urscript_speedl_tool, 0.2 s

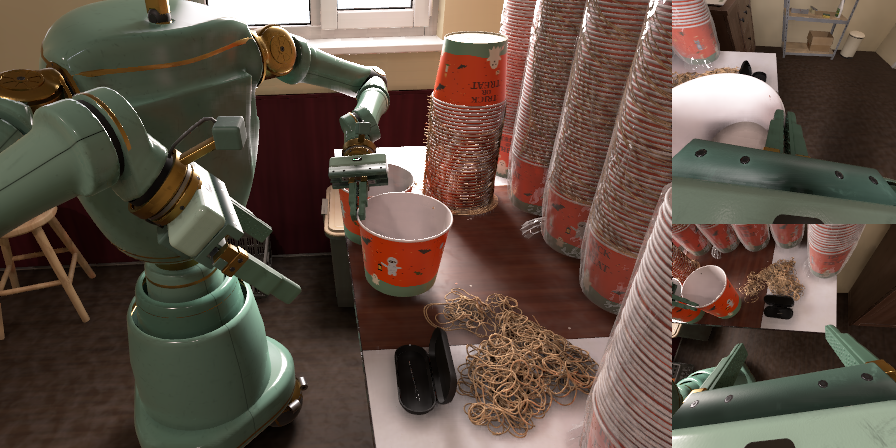R -76 308 441, 63 74 23, 34 0 -94, 110. L 32 463 804, -5 46 -89, -99 12 12, 4. Camera 632, -1 52 86, 100 2 0

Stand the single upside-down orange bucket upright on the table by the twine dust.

speedl(in_tool([0.000, 0.000, 0.000, 0.00, 0.00, 0.00]), a=5) # right
rq_move(0) # right
speedl(in_tool([0.001, 0.000, -0.001, 0.01, 0.01, -0.02]), a=5) # left
rq_move(255) # left
